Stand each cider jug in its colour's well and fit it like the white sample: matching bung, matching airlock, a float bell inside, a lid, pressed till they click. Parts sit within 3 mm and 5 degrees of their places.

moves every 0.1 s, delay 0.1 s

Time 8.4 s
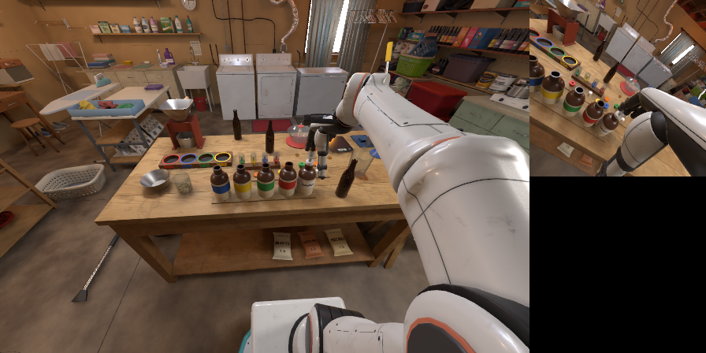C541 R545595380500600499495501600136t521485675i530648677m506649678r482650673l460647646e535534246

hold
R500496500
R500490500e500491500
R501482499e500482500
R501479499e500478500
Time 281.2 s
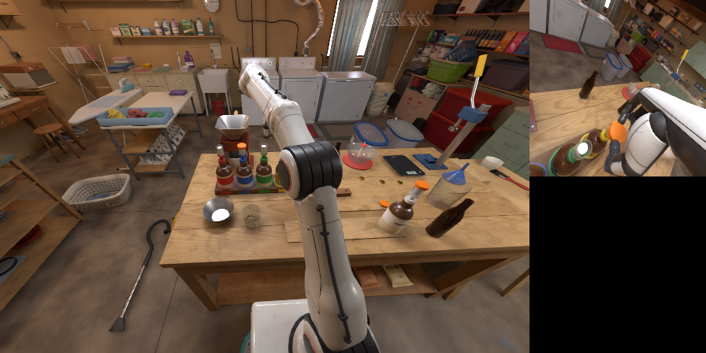C541 R508603438500600500579500562023t523535655i524595656m509564589r485561579l469559572e518555316

R469513502
R482523501500498501500
R493522500
R499514499
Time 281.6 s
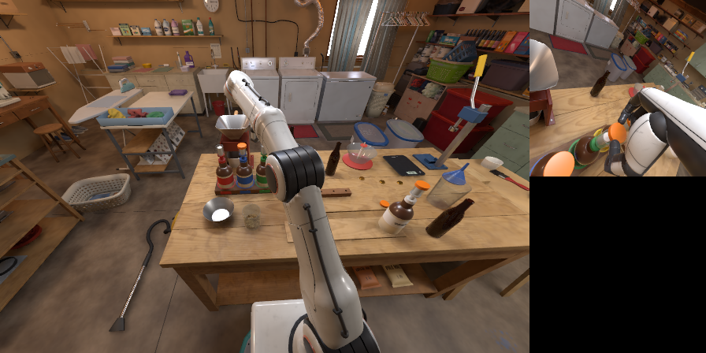C541 R499611439500600500577500564023t523535655i524595656m509564589r485561579l469559572e515558318

R502507498
R502504499
hold
hold
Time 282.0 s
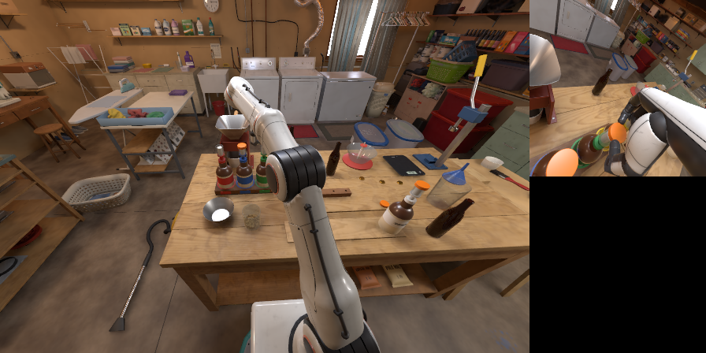C541 R498613439500600500577500564023t523535655i524595656m509564589r485561579l469559572e515558318

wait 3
R502499498
R504499498
hold
hold
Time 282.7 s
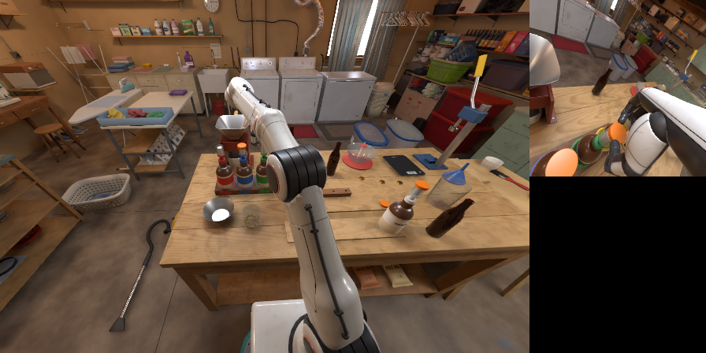C541 R499613439500600500577500564023t523535655i524595656m509564589r485561579l469559572e515557317

Rt501505498i500496499
hold
hold
hold
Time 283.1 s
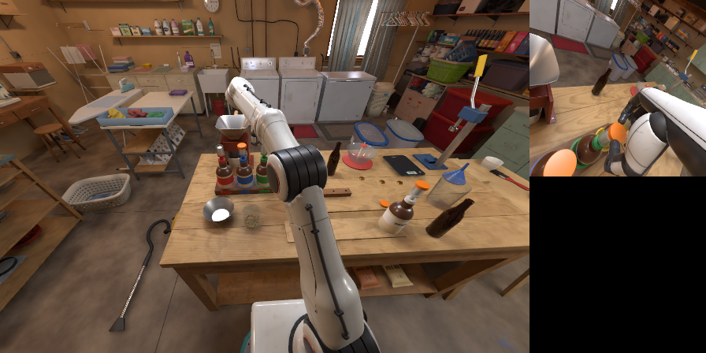C541 R499614439500600500577500564023t524535654i524595657m509564589r485561579l469559572e515557317

hold
hold
R501504500499500499500t501505499i501495499
R501509501t501506499
R501510501i501494498
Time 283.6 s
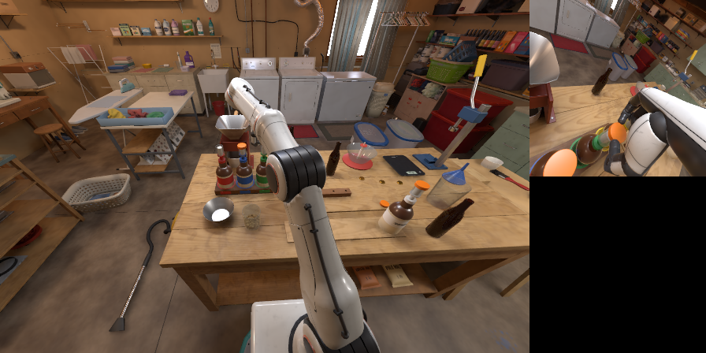C541 R499615439500600499577500564023t524535654i524595657m509564589r485561579l469559572e515558318

R501507499500500500500t501508498i501492497m500499501r500500501l500500501
R501506498t501515495i502485494m500499503r500499502l501499502
R501507498t502523492i504477490
R501506499500500500500t502524491i504477489m500500501r500500499l501500500
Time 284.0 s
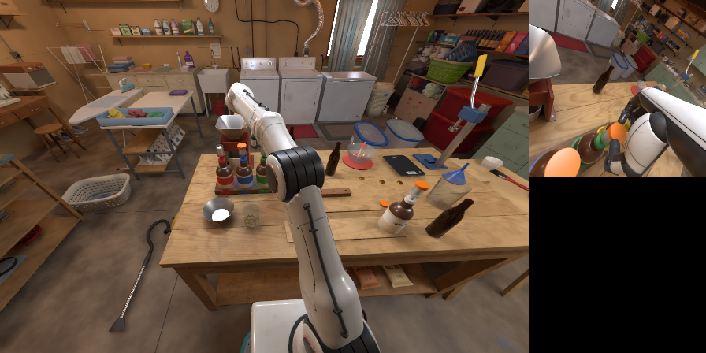C541 R499619440501600499577500564022t524536654i524594656m509563591r486560581l469559574e515558318

R501505499t502526491i504476489m500500498l500501499
R501507499r500501498
R501509498m500501498l500500499
hold
